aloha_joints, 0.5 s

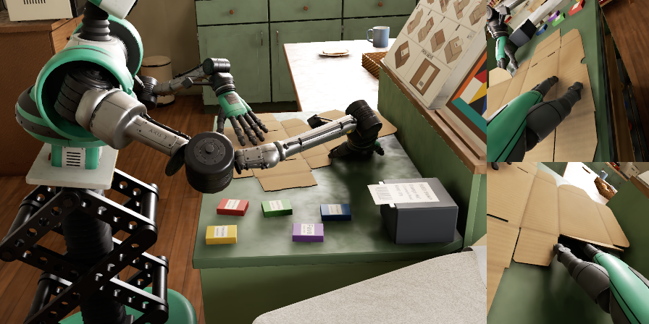R joints 72 32 -45 60 87 -78 -53, 638 -186 -18, -4 5 -100, 37 93 3, 48, tips 69 88 87, 33 144 96, 5 158 97, -23 148 94, -49 123 83. L joints 22 47 -18 132 70 -77 -22, 389 117 -22, 2 -5 -100, -35 93 -5, 51, tips 69 -86 86, 34 -146 93, 5 -159 95, -23 -147 94, -49 -124 82. Torso joints 182. Base. Camera 271 -1309 567, 9 90 -42, 99 -12 -5
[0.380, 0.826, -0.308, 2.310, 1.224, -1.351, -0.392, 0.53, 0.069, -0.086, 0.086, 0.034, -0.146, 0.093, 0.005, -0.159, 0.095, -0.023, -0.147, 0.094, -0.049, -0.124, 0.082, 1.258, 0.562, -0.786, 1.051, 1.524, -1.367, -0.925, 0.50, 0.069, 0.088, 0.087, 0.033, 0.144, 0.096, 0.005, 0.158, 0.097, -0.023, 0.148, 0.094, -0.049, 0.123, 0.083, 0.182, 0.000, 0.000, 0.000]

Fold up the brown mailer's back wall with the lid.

[0.427, 0.820, -0.375, 2.292, 1.170, -1.410, -0.363, 0.37, 0.068, -0.083, 0.090, 0.034, -0.142, 0.097, 0.005, -0.141, 0.114, -0.022, -0.145, 0.097, -0.050, -0.124, 0.082, 1.291, 0.508, -0.723, 0.923, 1.714, -1.617, -0.922, 0.50, 0.069, 0.088, 0.086, 0.037, 0.148, 0.089, 0.006, 0.158, 0.098, -0.023, 0.148, 0.094, -0.049, 0.124, 0.082, 0.182, 0.000, 0.000, 0.001]
